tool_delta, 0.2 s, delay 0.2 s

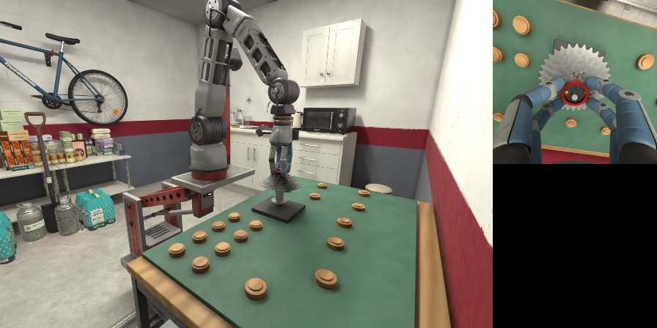R 117 198 719, 1 100 0, 38 0 92, 30, tips 19 -22 147, 18 24 147, -18 25 147, -18 -26 148. Camera 359, 0 24 97, 100 -1 0

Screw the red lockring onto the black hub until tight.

R499500500500500532487t500509497i500485496m500484495r500516495
